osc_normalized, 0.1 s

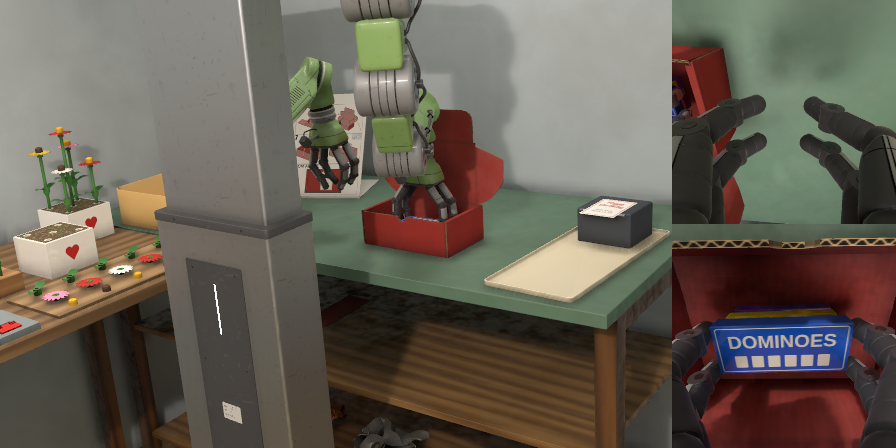R 464 7 47, 0 0 -100, 0 100 0, 105, tips 19 -62 147, 18 59 147, -18 59 147, -18 -62 147. L 429 225 130, 10 -7 -99, 1 100 -7, 30, tips 18 23 147, 18 -23 147, -18 -23 147, -18 23 146. Base. Camera -1084 -1077 629, 72 63 -29, 63 -77 -9

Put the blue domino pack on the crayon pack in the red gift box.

[0.000, 0.000, 0.000, 0.000, 0.000, 0.000, -0.69, 0.000, 0.000, 0.000, 0.000, 0.000, 0.000, 0.000, 0.007, 0.000, 0.000, 0.000, 0.000, 0.000, 0.000, 0.000, 0.000, 0.000, 0.000, 0.52, 0.000, 0.000, 0.000, 0.000, 0.000, 0.000, 0.000, 0.000, 0.000, 0.000, 0.000, 0.000, 0.000, 0.000, 0.000]
